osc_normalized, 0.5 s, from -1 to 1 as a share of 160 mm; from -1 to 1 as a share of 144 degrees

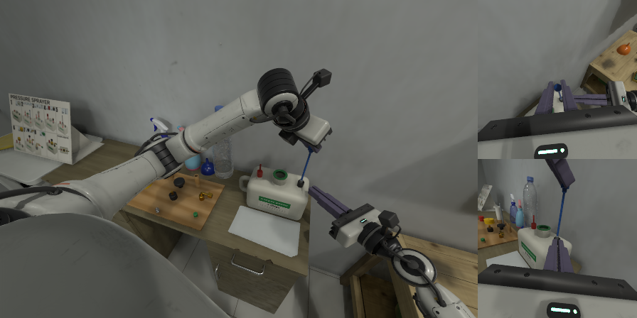R 568 65 159, 48 86 -17, 87 -49 0, 3. L 594 115 301, 66 -21 -72, -31 -95 0, 19. Base. Head 36 40. Camera 139 49 593, 62 44 -64, 58 -81 0

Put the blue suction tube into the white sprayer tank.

[0.000, 0.000, 0.000, 0.000, 0.000, 0.000, 0.90, 0.002, 0.002, -0.068, 0.000, 0.000, 0.000, 1.00, 0.000, 0.000, 0.000, 0.000, 0.000]
